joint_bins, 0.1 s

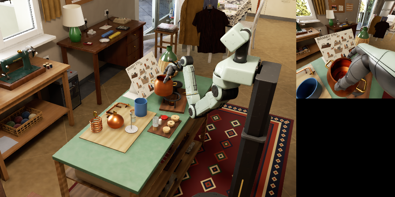R joints 46 35 112 13 -102 36, 592 -395 276, 46 24 -85, 45 -89 -1, 71, tips 20 -7 149, 19 114 150, 8 54 76, -14 52 68. Torso joints 587. Base. Camera -153 1449 1314, 37 -77 -52, -90 -44 1

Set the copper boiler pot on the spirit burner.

136 126 124 133 132 122 124 128 128 128 128 128 128 128 128 128 128 128 128 128 128 128 128
